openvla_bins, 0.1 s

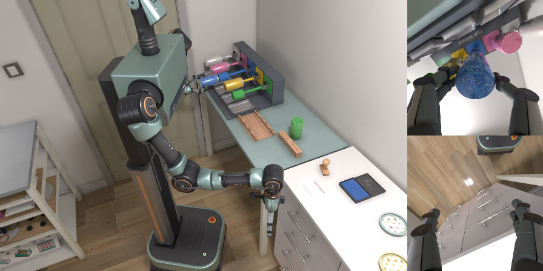R 261 317 1180, 10 74 66, 21 -67 71, 126, tips 0 -75 146, 12 74 147, -12 74 147. L -1 -337 1917, 94 -30 16, -33 -89 30, 53, tips 0 37 145, 12 -34 146, -12 -34 147. Base. Camera 1976, -10 -74 -66

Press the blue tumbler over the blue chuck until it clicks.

128 128 128 128 128 128 255 128 128 128 128 128 128 128 128 128 129 128 128 128 128 128 79 128 128 128 128 128 128 128 128 128 128 128 128
